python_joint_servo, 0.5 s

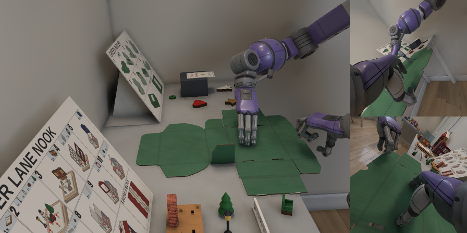R joints 70 32 -54 86 78 -64 -48, 505 -59 795, 2 2 -100, 14 99 3, 96, tips 15 -11 123, 21 106 124, 4 109 125, -13 107 122. L joints 14 37 -24 127 45 -36 -22, 368 50 806, 28 -34 -90, -56 70 -44, 28, tips 16 -17 107, 16 -76 108, 6 -44 74, -10 -40 66. Torso joints 422. Base. Camera 707 864 1273, 2 -92 -40, -100 1 -7
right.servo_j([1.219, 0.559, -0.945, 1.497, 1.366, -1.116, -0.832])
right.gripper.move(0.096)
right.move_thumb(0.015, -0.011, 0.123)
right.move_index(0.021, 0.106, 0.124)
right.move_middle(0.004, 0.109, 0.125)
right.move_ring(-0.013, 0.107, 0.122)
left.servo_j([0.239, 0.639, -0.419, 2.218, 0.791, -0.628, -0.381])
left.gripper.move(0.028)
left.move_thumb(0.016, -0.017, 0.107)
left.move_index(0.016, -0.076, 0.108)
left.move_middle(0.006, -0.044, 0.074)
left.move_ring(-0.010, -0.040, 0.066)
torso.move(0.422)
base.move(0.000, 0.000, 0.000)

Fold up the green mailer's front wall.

right.servo_j([1.218, 0.551, -0.959, 1.478, 1.354, -1.122, -0.833])
right.gripper.move(0.088)
right.move_thumb(0.015, -0.007, 0.123)
right.move_middle(0.005, 0.102, 0.126)
left.servo_j([0.274, 0.609, -0.470, 2.095, 0.795, -0.554, -0.422])
left.gripper.move(0.027)
left.move_thumb(0.017, -0.017, 0.107)
